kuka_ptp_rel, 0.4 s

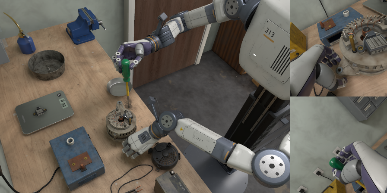R joints 4 50 -9 131 5 -33 131, 551 -225 372, 64 77 -4, 77 -63 6, 19, tips 16 33 123, 20 68 125, 4 66 124, -13 65 122, -28 64 109. L joints 61 7 -91 78 26 -58 91, 579 -116 52, 0 -28 -96, -100 1 0, 44, tips 15 -17 124, 21 -76 125, 4 -76 125, -12 -76 122, -28 -79 109. Torso joints 846. Base. Camera 833 280 914, -38 -52 -77, -85 53 6

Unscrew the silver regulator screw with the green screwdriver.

R: PTP_REL {A1 5.41, A2 -26.42, A3 -11.12, A4 1.89, A5 -38.97, A6 -29.00, A7 -2.70}
R: GRIP(4.3)
L: PTP_REL {A1 -0.01, A2 -0.10, A3 -0.02, A4 -0.09, A5 -0.02, A6 -0.03, A7 0.01}
L: GRIP(43.8)
